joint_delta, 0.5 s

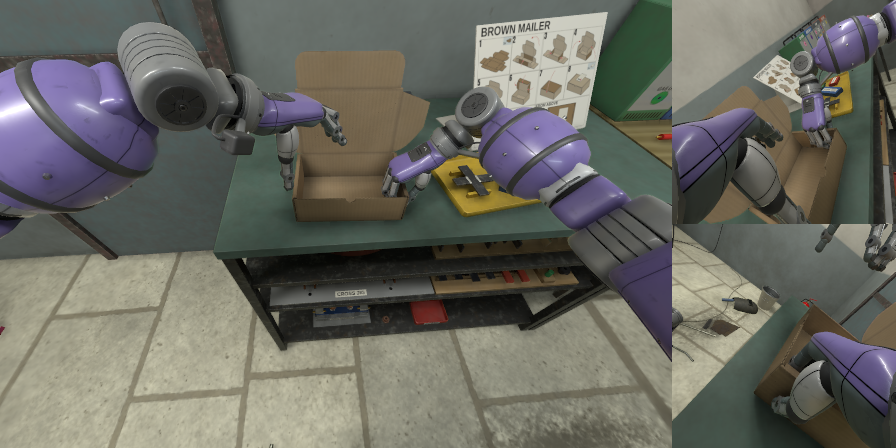R joints 82 36 -48 65 95 -85 -75, 558 -184 32, -1 4 -100, -3 100 4, 4, tips 16 36 124, 21 56 125, 5 55 125, -13 54 122. L joints 95 40 -63 115 64 -59 21, 514 -2 190, 15 -20 -97, -62 75 -25, 96, tips 15 12 123, 21 -106 124, 4 -106 125, -13 -107 122. Torso joints 431. Base. Head -5 51. Camera 163 -6 458, 63 -5 -78, -8 -100 0

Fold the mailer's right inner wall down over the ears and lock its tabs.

R504499497495494498492504t500498500i500502500m500501500r500503500 L500500500499501501498500t500500500i500500500m500500500r500500500 B500500500
